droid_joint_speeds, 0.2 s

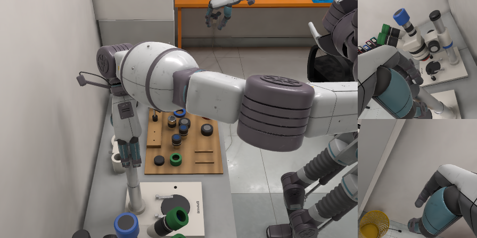R joints 124 121 -106 130 -118 48 -152, 441 -600 1054, 18 -3 -98, 97 -17 18, 15, tips 22 33 154, 23 83 155, 9 55 93. L joints 136 30 -121 86 98 -109 155, 752 245 1150, 0 0 -100, 31 -95 0, 38, tips 21 -28 153, 34 -87 155, 9 -87 154. Torso joints 498. Base. Camera 618 868 1893, 0 -71 -70, -100 1 0

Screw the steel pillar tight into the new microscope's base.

[0.00, 0.00, 0.00, 0.01, -0.01, 0.01, 0.01, 0.87, 0.000, 0.000, 0.000, 0.000, 0.000, 0.000, 0.000, 0.000, 0.000, 0.00, 0.00, 0.00, 0.00, 0.00, 0.00, 0.00, 0.74, 0.001, -0.017, 0.000, -0.003, 0.023, 0.000, 0.000, 0.022, 0.000, 0.000, 0.000, 0.000, 0.00]
